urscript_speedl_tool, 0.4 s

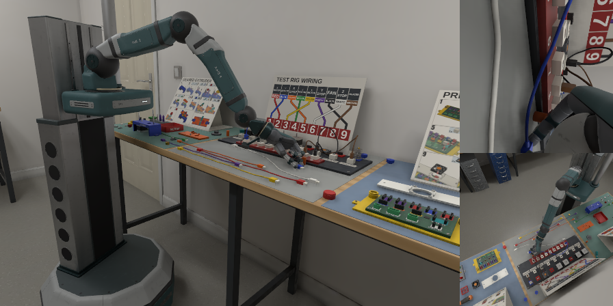R 232 285 890, 41 64 -65, 85 -1 53, 3, tips 14 35 125, 15 62 127, 6 43 74. Base. Camera 297, 1 27 96, 100 -3 0

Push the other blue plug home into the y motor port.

speedl(in_tool([-0.012, 0.000, -0.013, 0.00, 0.00, 0.00]), a=5)
rq_move(255)
set_thumb([0.003, 0.033, -0.015])
set_index([0.005, -0.033, -0.016])
set_middle([0.000, 0.000, -0.012])
set_base([0.000, 0.000, 0.000])
